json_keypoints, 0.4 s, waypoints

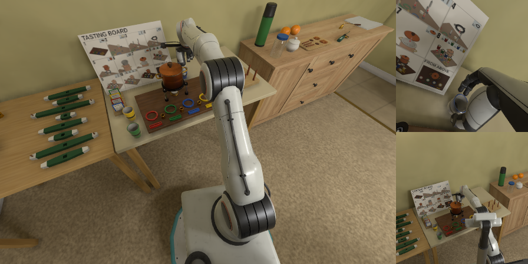R 883 90 58, 0 0 -100, 100 3 0, 66, tips 21 23 177, 34 110 178, 9 110 178, -14 57 94, -30 55 84. Base. Camera 14 145 614, 57 -10 -82, -17 -99 0
{"arm": {"points": [882.8, 90.6, 177.9, 840.1, 88.8, 57.9, 925.6, 91.4, 57.9], "thumb": [20.9, 23.1, 176.7], "index": [33.9, 109.8, 177.9], "middle": [9.1, 109.9, 178.0], "ring": [-14.2, 56.7, 94.2], "little": [-30.4, 55.2, 84.5]}, "base": [0.0, 0.0, 0.000]}

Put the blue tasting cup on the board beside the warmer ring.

{"arm": {"points": [882.3, 90.2, 174.0, 839.9, 88.4, 54.0, 925.1, 91.0, 54.1], "thumb": [21.0, 23.0, 176.7], "index": [33.8, 109.7, 177.9], "ring": [-14.3, 57.2, 93.9], "little": [-30.0, 55.2, 84.4]}, "base": [-0.2, 0.1, 0.000]}
